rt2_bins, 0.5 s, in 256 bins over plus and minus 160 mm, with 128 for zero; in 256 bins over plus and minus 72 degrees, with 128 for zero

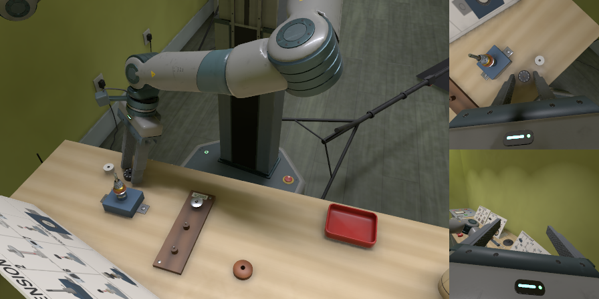R 520 -172 1388, 69 72 -7, 72 -69 0, 128. L 547 -23 817, 29 -16 -94, -49 -87 0, 50. Camera 989 467 1463, -64 -34 -69, -45 89 -2

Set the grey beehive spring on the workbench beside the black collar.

0 128 128 128 128 128 128 0 141 134 198 128 128 133 171
